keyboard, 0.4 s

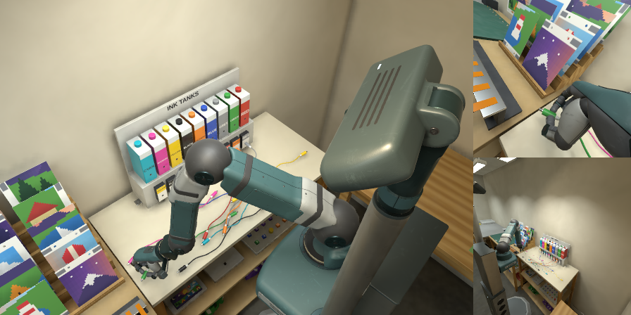R -279 1148 549, -11 97 -22, -90 -1 43, 1, tips 18 35 106, 18 58 107, 6 45 62. Base. Camera 1197, 0 74 68, 100 -1 0

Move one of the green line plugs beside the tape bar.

> a1 r62 s34 i1 q6 x1
